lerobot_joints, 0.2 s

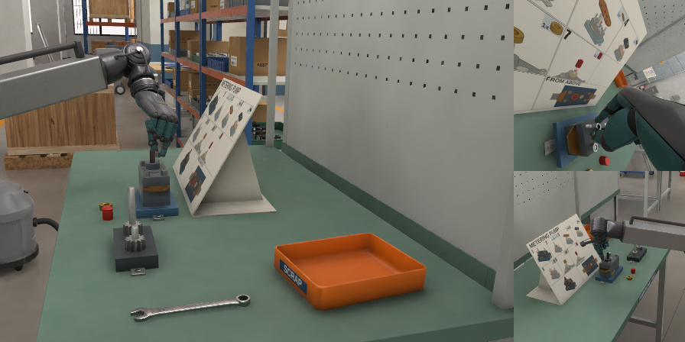R joints -43 102 262 -41 -104 64, 653 397 120, -15 -21 -97, 81 -58 0, 0, tips 15 39 122, 16 62 122, 7 33 70, -8 29 65, -17 31 57. Torso joints 513. Base. Camera 848 -760 388, 3 96 -26, 100 -2 3
{"j1.pos": -42.5, "j2.pos": 102.0, "j3.pos": 262.2, "j4.pos": -40.6, "j5.pos": -103.8, "j6.pos": 63.8, "grip.pos": 0, "thumb_x.pos": 15.0, "thumb_y.pos": 38.7, "thumb_z.pos": 122.0, "index_x.pos": 15.8, "index_y.pos": 61.9, "index_z.pos": 122.2, "middle_x.pos": 6.6, "middle_y.pos": 32.7, "middle_z.pos": 70.1, "ring_x.pos": -8.1, "ring_y.pos": 29.0, "ring_z.pos": 64.6, "little_x.pos": -16.8, "little_y.pos": 31.2, "little_z.pos": 56.6, "t1.pos": 512.8, "forward.pos": 0.0, "left.pos": 0.0, "turn_left.pos": 0.0}

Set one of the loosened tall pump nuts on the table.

{"j1.pos": -44.4, "j2.pos": 103.1, "j3.pos": 235.0, "j4.pos": -40.9, "j5.pos": -104.5, "j6.pos": 63.0, "grip.pos": 0, "thumb_x.pos": 16.4, "thumb_y.pos": 51.5, "thumb_z.pos": 117.2, "index_x.pos": 17.0, "index_y.pos": 52.3, "index_z.pos": 120.3, "middle_x.pos": 6.6, "middle_y.pos": 31.9, "middle_z.pos": 70.5, "ring_x.pos": -8.6, "ring_y.pos": 29.4, "ring_z.pos": 63.1, "little_x.pos": -16.2, "little_y.pos": 31.2, "little_z.pos": 57.4, "t1.pos": 512.8, "forward.pos": 0.0, "left.pos": 0.0, "turn_left.pos": 0.0}
